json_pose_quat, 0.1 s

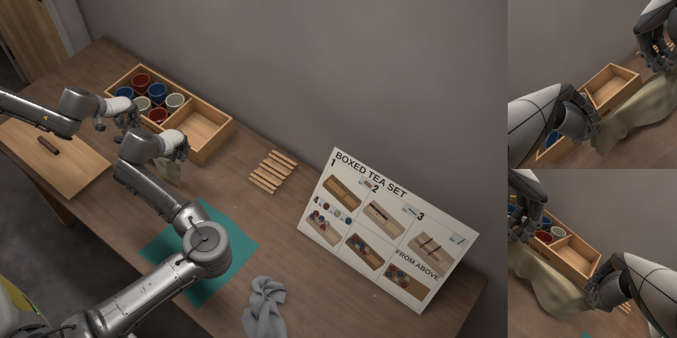R 678 52 158, 5 1 -100, 99 12 5, 0, tips 18 47 132, 25 60 135, 7 58 134, -11 55 131. L 669 237 158, 5 -1 -100, -100 7 -5, 0, tips 18 -45 133, 25 -60 136, 6 -59 135, -11 -54 132. Base. Camera 220 -686 1300, 42 38 -83, 65 -76 -2
{"right": {"position": [0.678, 0.052, 0.158], "rotation": [0.017, 0.663, 0.748, 0.021], "gripper": 0.000, "thumb": [0.018, 0.047, 0.132], "index": [0.025, 0.060, 0.135], "middle": [0.007, 0.058, 0.134], "ring": [-0.011, 0.055, 0.131]}, "left": {"position": [0.669, 0.237, 0.158], "rotation": [0.013, -0.681, 0.731, -0.021], "gripper": 0.000, "thumb": [0.018, -0.045, 0.133], "index": [0.025, -0.060, 0.136], "middle": [0.006, -0.059, 0.135], "ring": [-0.011, -0.054, 0.132]}, "base": [0.000, 0.000, 0.000]}

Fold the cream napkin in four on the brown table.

{"right": {"position": [0.677, 0.051, 0.156], "rotation": [0.018, 0.663, 0.748, 0.021], "thumb": [0.018, 0.054, 0.130], "index": [0.023, 0.052, 0.132], "middle": [0.006, 0.057, 0.134]}, "left": {"position": [0.667, 0.238, 0.155], "rotation": [0.013, -0.682, 0.731, -0.020], "thumb": [0.019, -0.055, 0.129], "index": [0.024, -0.052, 0.133], "middle": [0.006, -0.056, 0.133]}}
